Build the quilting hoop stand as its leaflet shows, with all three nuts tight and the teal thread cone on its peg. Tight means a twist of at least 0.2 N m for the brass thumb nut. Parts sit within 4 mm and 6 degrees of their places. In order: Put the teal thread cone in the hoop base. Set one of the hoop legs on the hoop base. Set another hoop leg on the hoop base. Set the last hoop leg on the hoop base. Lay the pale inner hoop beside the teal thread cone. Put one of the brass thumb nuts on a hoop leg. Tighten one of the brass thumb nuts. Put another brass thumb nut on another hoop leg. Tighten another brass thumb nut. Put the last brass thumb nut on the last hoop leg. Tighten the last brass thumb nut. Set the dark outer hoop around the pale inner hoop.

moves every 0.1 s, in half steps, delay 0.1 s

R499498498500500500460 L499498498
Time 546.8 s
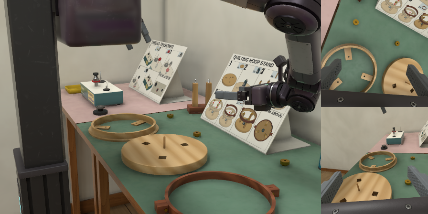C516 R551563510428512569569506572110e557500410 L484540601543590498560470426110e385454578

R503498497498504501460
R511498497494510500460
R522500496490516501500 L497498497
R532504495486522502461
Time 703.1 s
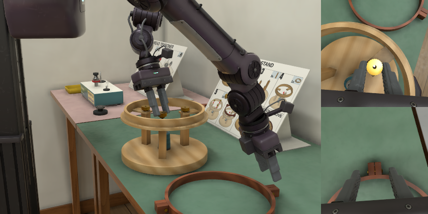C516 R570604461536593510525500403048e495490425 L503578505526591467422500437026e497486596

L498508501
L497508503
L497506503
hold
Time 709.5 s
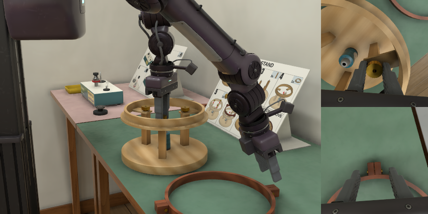C516 R570603461536593510525500403048e495489425 L503582505500600500436500423026e497472567

L496498501500610500500e499500496
L496498501500610500500e501506502
L496498501500608500500e499498498
L497498503501608502500e499496498
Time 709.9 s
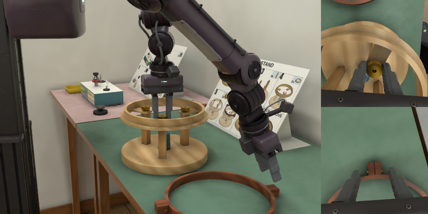C516 R570604461536593510525500403048e495490424 L503582505501600500400501506026e496472567

L497498503501610502500e500502500
L497498503501610502500e501504502
L496498501501608502500e502500499
L496498501501584502500
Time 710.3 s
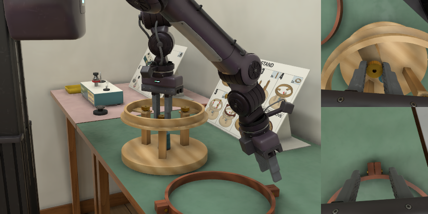C516 R570604461536593509525500403048e495490425 L503582505500600500438500578026e497472567

L496498501500540500500
L497498503
hold
hold
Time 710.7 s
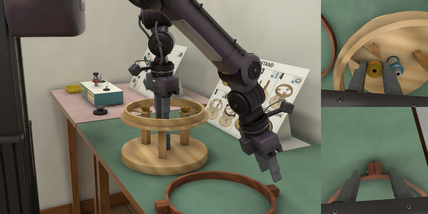C516 R570604461536593509525500403048e495490425 L503582505500600500452500588026e496470566

L499498502500500500510
L499498502500500500508
hold
hold
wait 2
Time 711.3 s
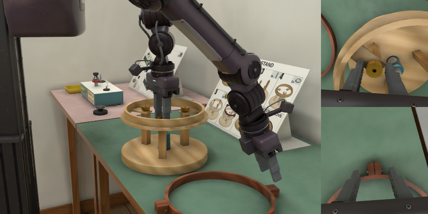C516 R570604461536593510525500403048e495490425 L503582505500600500452500588034e496470566

L496498501500474500500
L496498501500430500500
L499500502500402500500
L499500502500392500500
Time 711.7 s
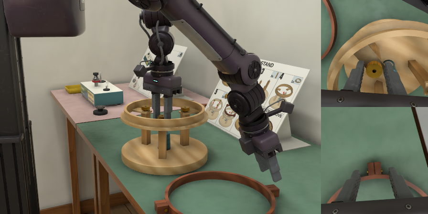C516 R570604461536593510525500403048e495490425 L503582505500600500419500558034e497475568

L497498503500392500500
L497498503499392498500
L496498501499390498500
L498498501500392500500
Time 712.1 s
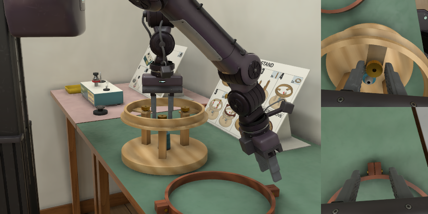C516 R570604461536593510525500403048e495490425 L503582505500600500402500478034e497483572

L498500501500392500500
L497500503500392500500e500514500
L497498503500392500500
L498498501499392498500e500500494
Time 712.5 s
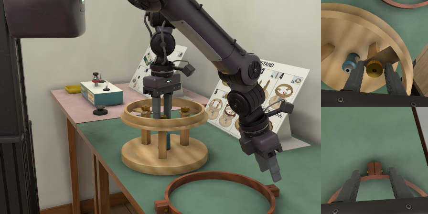C516 R570604461536593510525500403048e495490425 L503582505500600500450500413034e497488574

L498498501500390500500e500492494
L496498501500392500500e500500492
L497498503500392500500e500500494
L499498502500390500500e499502498
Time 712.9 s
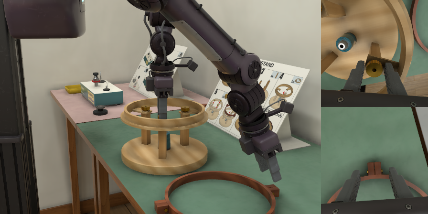C516 R570604461536593510525500403048e495490425 L503582505500600500541500409034e497487573

L499498502500390500500e500498494
L497500503500392500500e500498494
L496500501500392500500e499502498
L496498501500392500500e499504498
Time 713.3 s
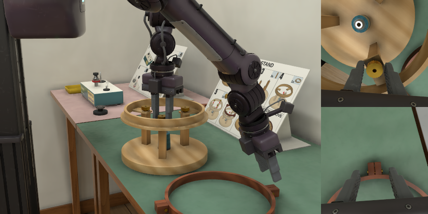C516 R570604461536593510525500403048e495490425 L503582505500600500595500469034e497487573

L499498502500392500500e499504498
L499498502500392500500e500498494
L499498502500390500500e499504498
L496498501500392500500e499500498
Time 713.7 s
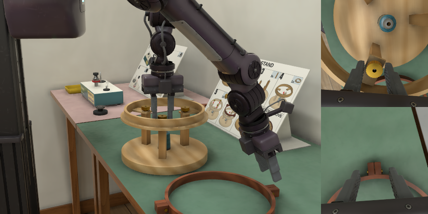C516 R570604461536593510525500403048e495490425 L503582505500600500591500540034e497487574

L497500503500392500500
L496498501500392500500e498522499
L497500503500416500500
L499498502500460500500
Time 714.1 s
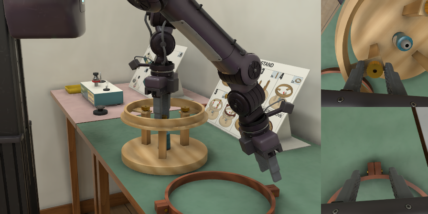C516 R570604461536593510525500403048e495490425 L503582505500600500536500593034e497491574

hold
hold
L496500501500502500485
hold
hold
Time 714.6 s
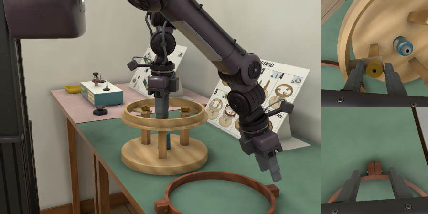C516 R570604461536593510525500403048e495490425 L503582505500600500535500594034e497491574

hold
hold
hold
L499498502499524498492
L499498502499568498500
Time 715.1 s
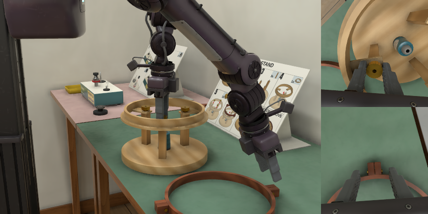C516 R570604461536593510525500403048e495490425 L503582505500600500542500591026e497490574

L498498501500598500500
L496498501500608500500e502464487
L496498501500610500500
L496498501500608500500
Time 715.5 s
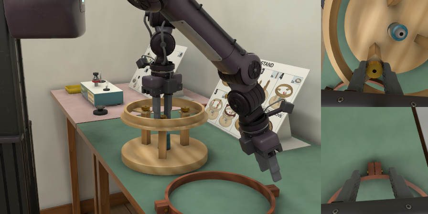C516 R570604461536593509525500403048e495490425 L503582505500600500594500533026e498483572

L496498501500608500500e501464481
L496498501500610500500
L496498501500608500500
L496498501500608500500
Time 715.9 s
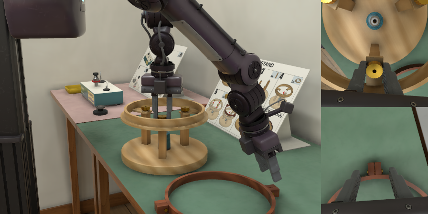C516 R570604461536593510525500403048e495490425 L503582505500600500593500462026e497476569

L496498501498610501500
L496496501500608500500e498490494
L496496501500608500500e498498494
L497498503500608500500e499500498
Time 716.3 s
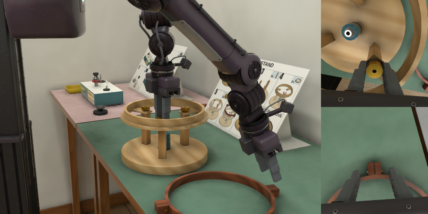C516 R570604461536593510525500403048e495490425 L503582505500600500524500403026e497472567

L497496503500608500500e500500500
L497496503500608500500e500500500
L498498501501608502500e502504501
L498498501501610502500e502508501
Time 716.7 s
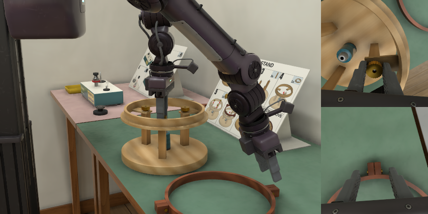C516 R570604461536593509525500403048e495490425 L503582505500600501445500417026e497472567

L498498501498610501500e499498498
L497498503498608501500e499494498
L497496503500608500500e500502500
L498498501500608500500e500504500
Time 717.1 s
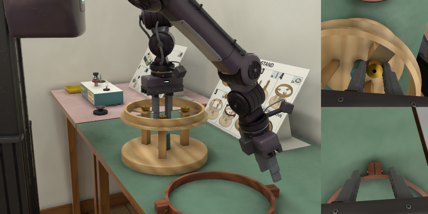C516 R570604461536593509525500403048e495490425 L503582505500600500403500475026e497472567

L498498501500608500500e499502498
L498496501500610500500e500498500
L497496503498610501500e501504502
L497496503500610500500e499496496
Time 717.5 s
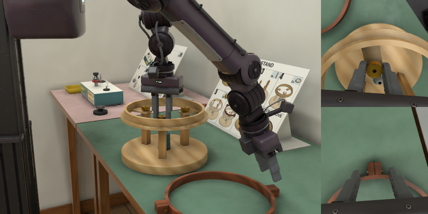C516 R570604461536593510525500403048e495490425 L503582505500600500417500555026e497472567

L496498501500584500500
L496498501500538500500
hold
hold
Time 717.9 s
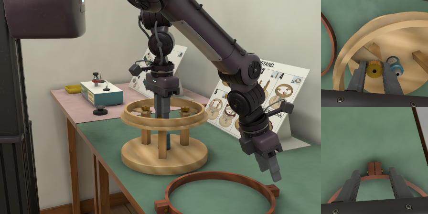C516 R570604461536593510525500403048e495490425 L503582505500600500452500588026e496470566

L499498502500500500510
L499496502500500500508
hold
hold
L497498503
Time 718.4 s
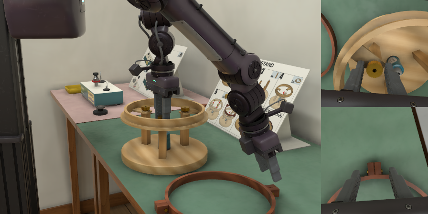C516 R570604461536593510525500403048e495490425 L503582505500600500452500588034e496470566

hold
L497500503500492500500
L498500501500454500500
L498498501500414500500
L497498503500394500500
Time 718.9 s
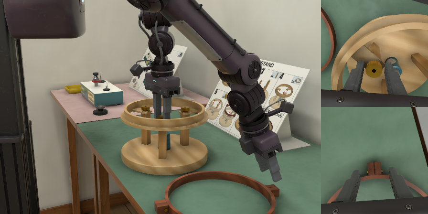C516 R570604461536593510525500403048e495490425 L503582505500600500432500573034e497473568

L497500503500392500500
L499500502500392500500
L498498501499392498500
L498498501499392498500
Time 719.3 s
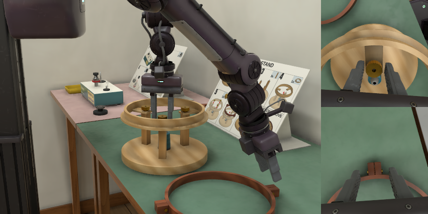C516 R570604461536593510525500403048e495490425 L503582505500600500400500499034e498482572

L497500503500392500500
L497500503500392500500e498528507
L498498501500392500500e499510496
L498498501500392500500e500500492
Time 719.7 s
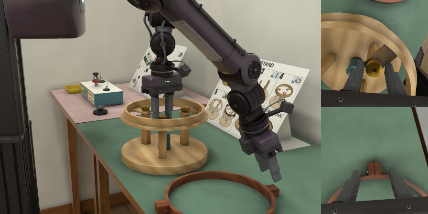C516 R570604461536593509525500403048e495490425 L503582505500600500433500426034e497487573

L498498501501392498500e499502496
L497498503500390500500e500502500
L497498503500390500500e499506498
L499498502500392500500e500496494
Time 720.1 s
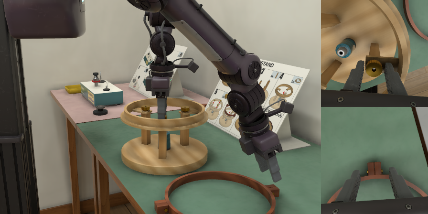C516 R570604461536593510525500403048e495490425 L503582505500600500521500402034e497488574

L496500501500392500500e499498498
L496498501500392500500e499500498
L499498502500392500500e500500494
L499498502502392499500e499502496
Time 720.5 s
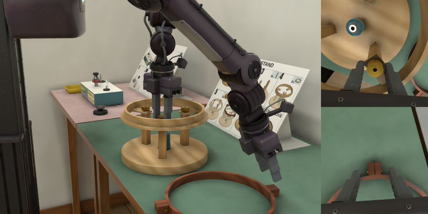C516 R570604461536593510525500403048e495490425 L503582505500600500586500450034e497487573

L496498501500392500500e500498494
L496498501499390498500e499504498
L499500502500390500500e499504498
L499500502500392500500e499502498
